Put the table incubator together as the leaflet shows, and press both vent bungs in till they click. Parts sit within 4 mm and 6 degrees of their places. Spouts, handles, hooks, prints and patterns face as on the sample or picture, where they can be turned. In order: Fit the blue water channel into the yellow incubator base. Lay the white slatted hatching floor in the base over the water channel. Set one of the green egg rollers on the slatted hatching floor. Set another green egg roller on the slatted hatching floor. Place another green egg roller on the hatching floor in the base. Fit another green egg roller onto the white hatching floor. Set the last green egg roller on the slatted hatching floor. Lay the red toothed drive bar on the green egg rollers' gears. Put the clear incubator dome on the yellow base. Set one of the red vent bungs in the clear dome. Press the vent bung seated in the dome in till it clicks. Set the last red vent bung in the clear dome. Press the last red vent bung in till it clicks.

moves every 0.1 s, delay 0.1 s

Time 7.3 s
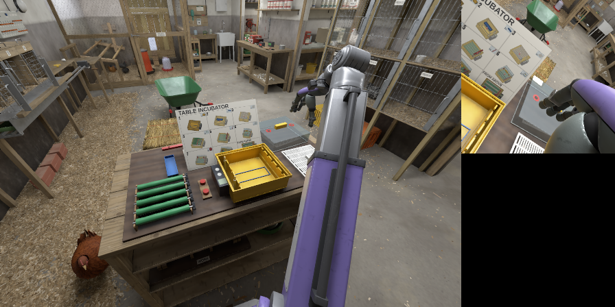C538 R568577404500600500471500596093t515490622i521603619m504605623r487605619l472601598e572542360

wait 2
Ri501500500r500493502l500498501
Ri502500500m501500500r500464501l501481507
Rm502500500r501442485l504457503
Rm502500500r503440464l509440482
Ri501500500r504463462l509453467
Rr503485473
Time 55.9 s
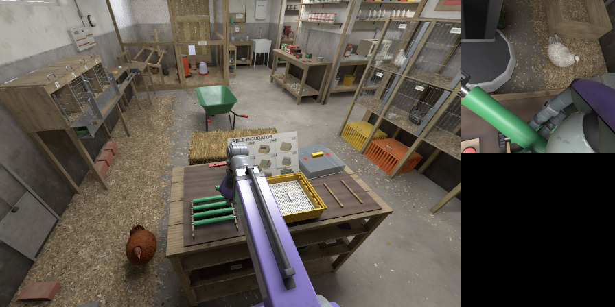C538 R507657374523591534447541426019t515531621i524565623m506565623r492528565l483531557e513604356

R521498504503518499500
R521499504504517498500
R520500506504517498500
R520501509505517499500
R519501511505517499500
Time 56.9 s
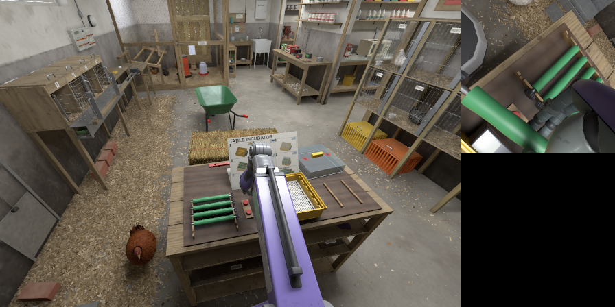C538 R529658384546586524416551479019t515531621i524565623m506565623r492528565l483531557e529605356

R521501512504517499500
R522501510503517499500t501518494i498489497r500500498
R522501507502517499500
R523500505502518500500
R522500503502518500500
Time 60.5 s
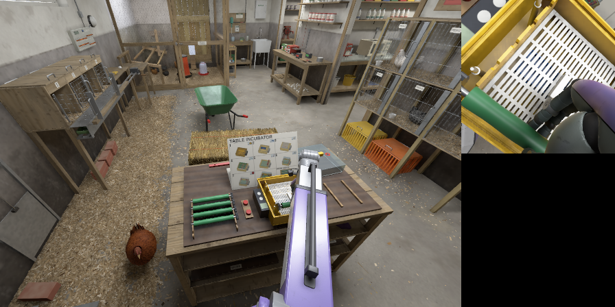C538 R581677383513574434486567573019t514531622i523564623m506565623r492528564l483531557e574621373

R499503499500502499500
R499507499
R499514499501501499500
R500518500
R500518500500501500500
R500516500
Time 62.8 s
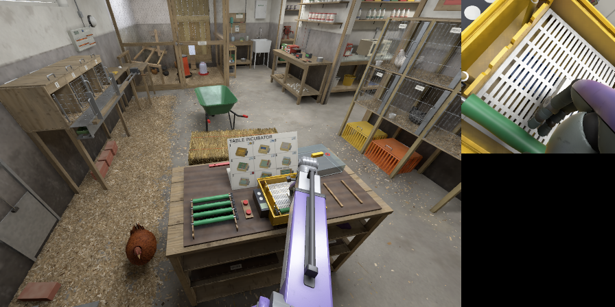C538 R580684385510581442487559580027t514526622i523568623m506568623r492528568l483531560e574626369

R495478498502495500500l500501506
R489473497501491500500r500501503
R483474497501486500500r500501502l500502505
R480480497502483500500r500501502l500501502
R478486497503481500500r500501502l500501502
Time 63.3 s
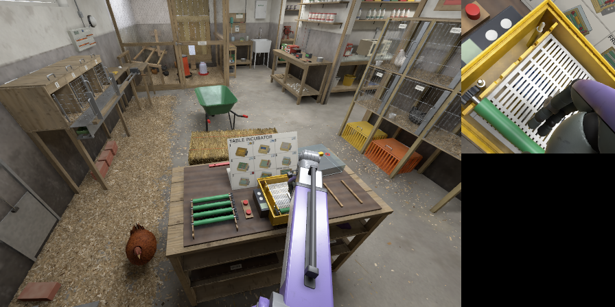C538 R576673385517584448476555580027t515526622i523568623m506568623r492530576l482531568e570616366

R479490497503481501500r500501501l500500502
R479493497503481500500
R480495498504481500500
R479496499504481500500
R480497500504481500500
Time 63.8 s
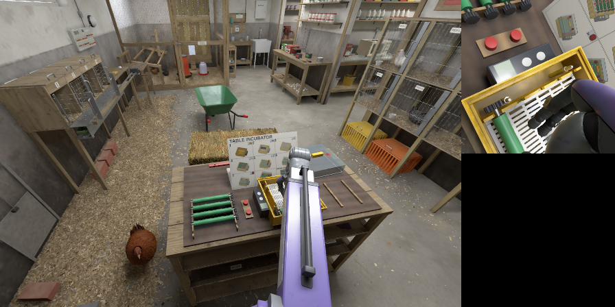C538 R566668384534586462450550570027t515526622i523568623m506568623r491531579l482532570e560612362

R480499501503481500500
R480500502503481500500
R479500502502481500500
R479501501502481500500
R479502499502480501500
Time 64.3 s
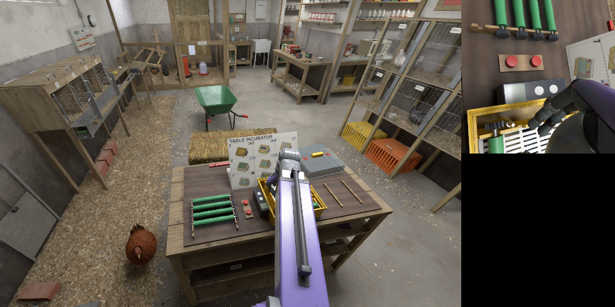C538 R555667386544588481428547551027t515526622i523568623m506568623r491532579l482532570e551612359

R479502497501481501500
R479502497499481501500
R479502497499481501500
R479503496499482501500
R479503495499482501500
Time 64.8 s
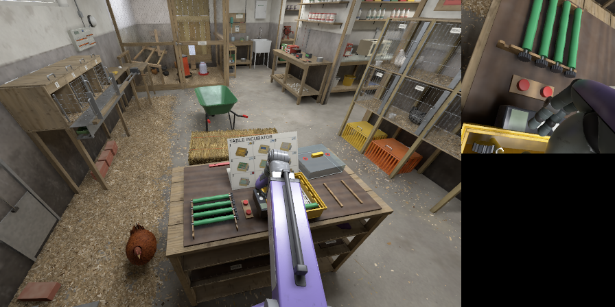C538 R544669386547588499414546523027t515526622i523568623m506568623r491532579l482532570e543613359

R479503495499481501500
R480503495498482501500
R480503493497482501500
R480503492497482501500
R480504490497482501500
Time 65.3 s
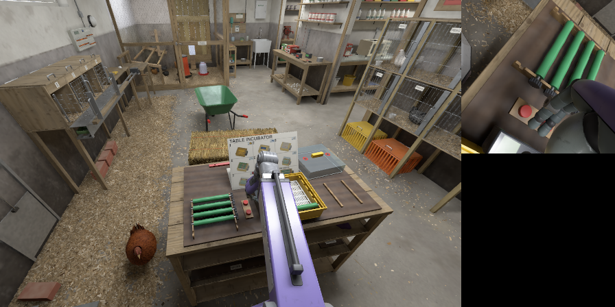C538 R532670384544589512411545491027t515526622i523568623m506568623r491532579l482532570e534614359

R480504489497482501500
R481503490497482501500
R481502492497482502500
R481503493497482502500
R481503493497481501500
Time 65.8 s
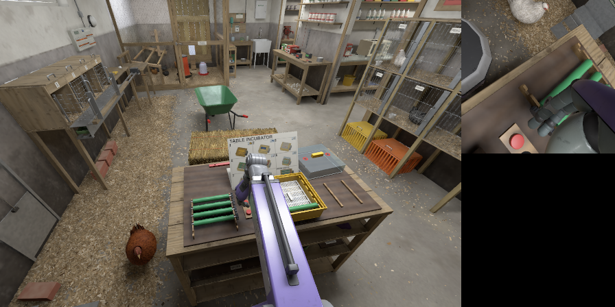C538 R522672379537590521419543460027t515526622i523568623m506568623r491532579l482532570e526616358

R481503493498481501500
R481503494498482501500
R481504495498482501500
R481504497498481502500
R481504497498481502500
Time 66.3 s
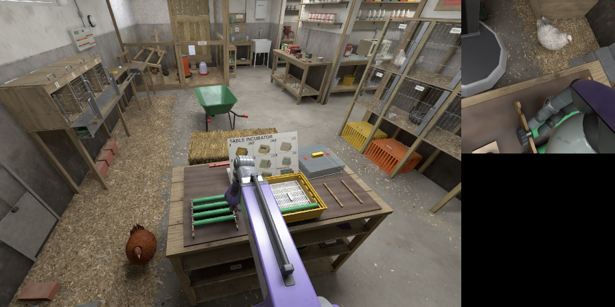C538 R511674376528592529437540433027t515526622i523568623m506568623r491532579l482532570e516618358

R481504496498481501500
R481504496499481501500
R481505497499481501500
R481505497498481501500
R481506497498481501500
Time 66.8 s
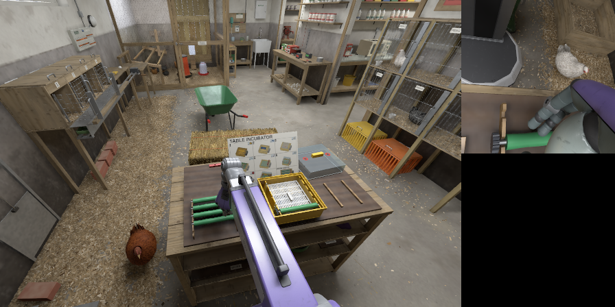C538 R500677375515593534463537414027t515526622i523568623m506568623r491532579l482532570e506620359

R481506497498482501500
R482507497498482500500
R481508497498481500500
R481509498498481501500
R483511498498483501500
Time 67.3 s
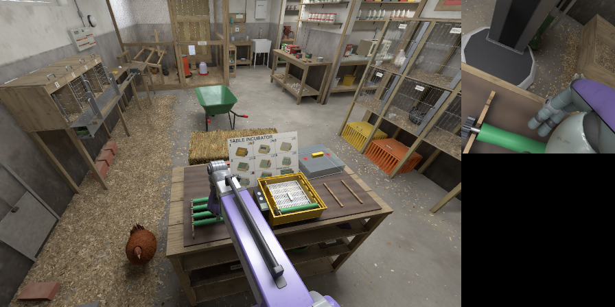C538 R489681373503594533495533406027t515526622i523568623m506568623r491532579l482532570e494624360

R485513498499485500500
R489513498500489500500
R494512499500493500500
R498506499
hold
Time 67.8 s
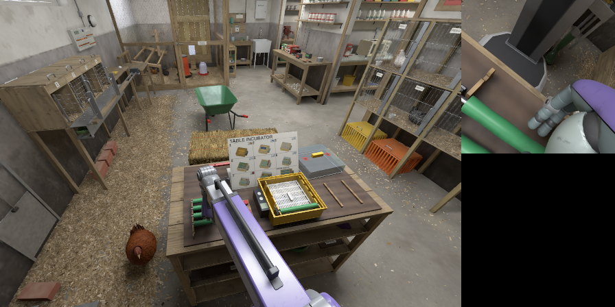C538 R481688373495595531518531407027t515526622i523568623m506568623r491532579l482532570e486629360

hold
R502500500
hold
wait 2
R502499500
hold
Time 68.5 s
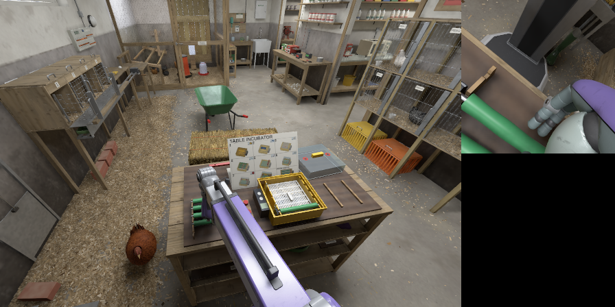C538 R481689373495595531518531407027t515526622i523568623m506568623r491532579l482532570e486630360

hold
hold
R501504499t500498500i500503500m500503500
R501510499499500501500
R501517500
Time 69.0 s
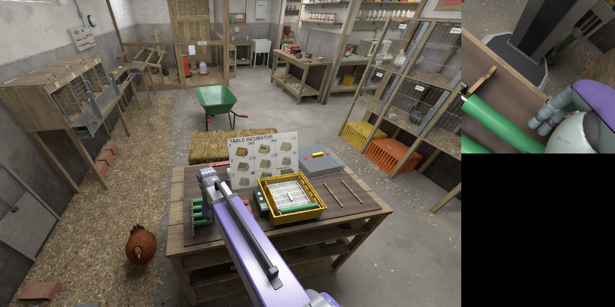C538 R481690372495595531518531407029t515525622i523569623m506570623r491532579l482532570e486631360

R502520500
R501517499
R501512499
hold
R501501500
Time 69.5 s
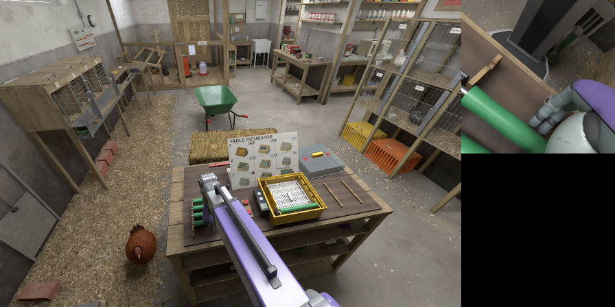C538 R482698372494595530518531406032t515524622i523571623m507571623r491532579l482532570e487638360

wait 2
Rt500503500m500498500
Rt500506500i500497500m500495500
Rt500506500m500495500
Rt500506500i500497500m500495500
Rt500505500i500497500m500495500
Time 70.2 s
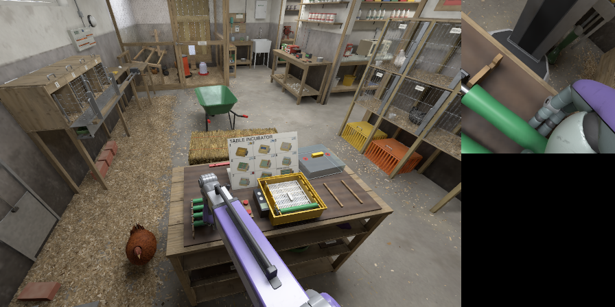C538 R482698372494595530518531406023t515529622i523568623m507567623r491532579l482532570e487638360

Rt500500499i500497500m500500499
Ri500496500m500500499
Rt500506498i501500500m500496499
Rt501514496i500497499m499492498r500499497l501500498
Rt502521493i499493498m499489497r500499496l501499496
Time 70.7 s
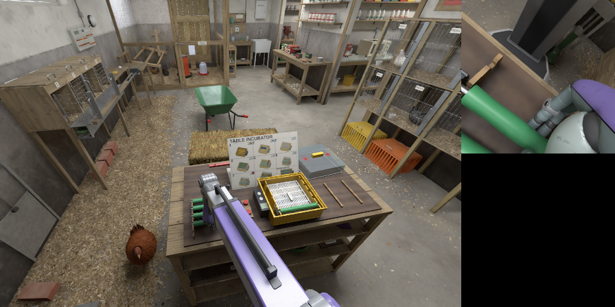C538 R482698372494595530518531406021t515530622i524566623m507566623r491532579l482532570e487638360

R501498500t503522493i498491498m499488496r500499496l502499496
R501492500t503521492r500499496l502499496
R501482499i499491498m500488495r500499496l502500496
R502468499m500487495r500499496l501499496
R503456501501502500500t502519493r500499496l501499496
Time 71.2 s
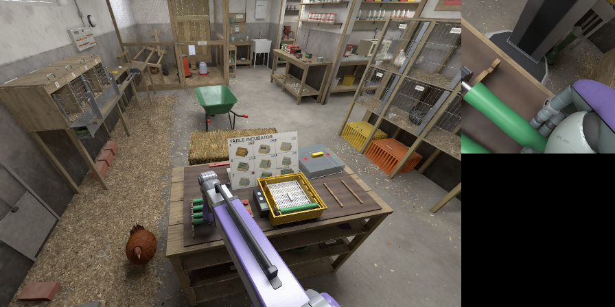C538 R482695372494595530518531406019t515532622i523566623m506566623r492530574l484531564e487635360

R507449503501506501500r500499496
R512449506501511502500r500499496l500500498
R516455509500515502500r500499496
R519462510500518503500
R520472511499519503500t501519493r500500496l500501499
